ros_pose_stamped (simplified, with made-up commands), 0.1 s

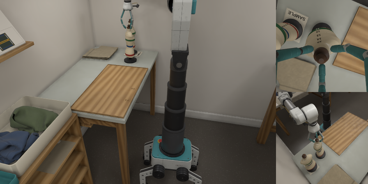R 429 -654 1117, 0 0 -100, 27 96 0, 43, tips 0 -28 200, 24 14 199, -24 14 200. Base. Camera 44 1159 1652, 15 -83 -55, -99 -16 -3
pose: {position: {x: 0.4286, y: -0.6544, z: 1.1173}, orientation: {x: 0.139, y: 0.990, z: 0.000, w: 0.002}}
gripper: {position: 0.0428}
thumb: {thumb_x: 0.0000, thumb_y: -0.0276, thumb_z: 0.1996}
index: {index_x: 0.0240, index_y: 0.0137, index_z: 0.1993}
middle: {middle_x: -0.0243, middle_y: 0.0142, middle_z: 0.1998}
base: {forward: 0.0000, left: 0.0000, turn_left: 0.000}

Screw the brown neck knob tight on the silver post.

pose: {position: {x: 0.4286, y: -0.6549, z: 1.1170}, orientation: {x: -0.181, y: 0.984, z: 0.001, w: 0.002}}
gripper: {position: 0.0429}
thumb: {thumb_x: 0.0000, thumb_y: -0.0273, thumb_z: 0.1996}
index: {index_x: 0.0238, index_y: 0.0132, index_z: 0.1992}
middle: {middle_x: -0.0249, middle_y: 0.0142, middle_z: 0.1997}
base: {forward: 0.0001, left: 0.0001, turn_left: 0.000}
